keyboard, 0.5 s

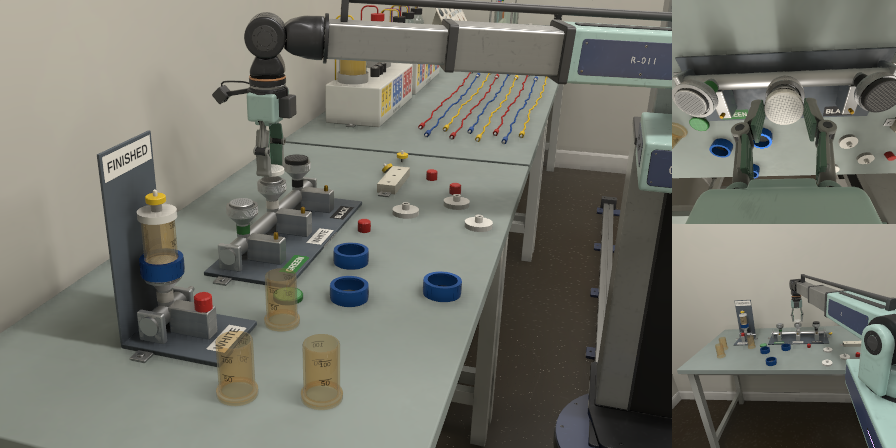R -119 422 1312, 0 100 0, 33 0 95, 46. Base. Camera 560, 0 38 93, 100 0 0

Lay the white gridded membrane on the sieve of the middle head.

> f6 x3
